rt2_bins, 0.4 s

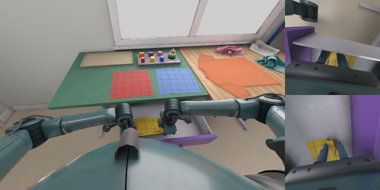R 333 -149 687, 1 0 -100, -100 -1 -1, 30. L 332 44 684, 0 1 -100, 100 0 0, 30. Base. Head -6 49. Camera 107 -8 1244, 66 -7 -75, -10 -100 0

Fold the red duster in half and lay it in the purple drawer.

0 120 128 128 128 128 128 186 120 128 129 128 128 128 186 128 128 128 128 128
